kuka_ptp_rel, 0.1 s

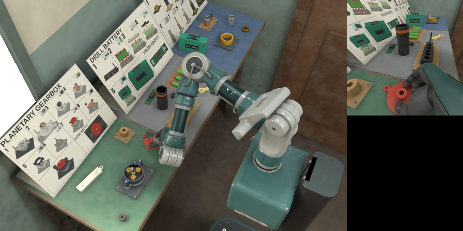R joints 100 17 -127 119 -122 102 28, 495 -93 22, 63 1 -78, 2 -100 0, 20, tips 15 22 124, 15 71 125, 7 43 74, -10 40 66, -22 39 59. Torso joints 666. Base. Camera 39 548 1265, 29 -51 -81, -88 -47 -2

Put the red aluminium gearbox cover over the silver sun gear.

PTP_REL {A1 -0.02, A2 0.01, A3 -0.04, A4 -0.12, A5 -0.06, A6 -0.09, A7 -0.09}
GRIP(14.1)
SET_thumb({thumb_x 0.1, thumb_y 1.6, thumb_z 0.0})
SET_index({index_x 0.1, index_y -1.5, index_z 0.0})
